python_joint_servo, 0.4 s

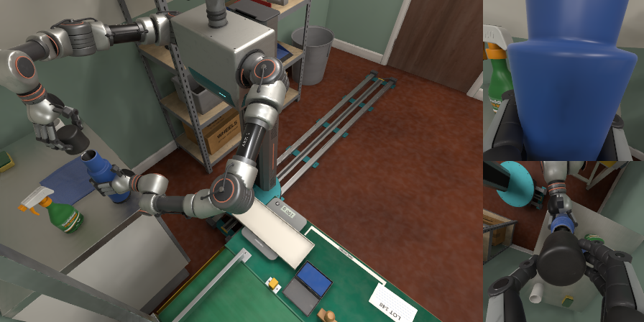R joints 104 9 -83 52 -84 106 -166, 631 -38 342, 0 0 -100, 86 52 0, 66, tips 0 -45 145, 23 31 147, 0 38 146, -23 32 146. L joints 65 29 -97 82 -99 -21 -101, 645 -58 120, 58 -82 -1, -82 -58 -1, 20, tips 0 24 146, 23 -13 139, 0 -14 139, -23 -14 139. Torso joints 740. Base. Camera 589 757 893, -37 -50 -78, -74 67 -8
right.servo_j([1.820, 0.153, -1.450, 0.913, -1.469, 1.843, -2.893])
right.gripper.move(0.066)
right.move_thumb(0.000, -0.045, 0.145)
right.move_index(0.023, 0.031, 0.147)
right.move_middle(0.000, 0.038, 0.146)
right.move_ring(-0.023, 0.032, 0.146)
left.servo_j([1.141, 0.503, -1.700, 1.434, -1.735, -0.367, -1.755])
left.gripper.move(0.020)
left.move_thumb(0.000, 0.024, 0.146)
left.move_index(0.023, -0.013, 0.139)
left.move_middle(0.000, -0.014, 0.139)
left.move_ring(-0.023, -0.014, 0.139)
torso.move(0.740)
base.move(0.000, 0.000, 0.000)

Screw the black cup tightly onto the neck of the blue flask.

right.servo_j([1.770, 0.153, -1.462, 0.980, -1.485, 1.795, -2.866])
right.gripper.move(0.051)
right.move_thumb(0.000, -0.009, 0.137)
right.move_index(0.023, 0.011, 0.142)
right.move_middle(0.000, 0.018, 0.143)
right.move_ring(-0.023, 0.012, 0.141)
left.servo_j([1.141, 0.504, -1.697, 1.439, -1.727, -0.358, -1.766])
left.gripper.move(0.005)
left.move_thumb(0.000, 0.000, 0.139)
left.move_index(0.023, 0.001, 0.133)
left.move_middle(0.000, 0.000, 0.133)
left.move_ring(-0.023, 0.000, 0.133)
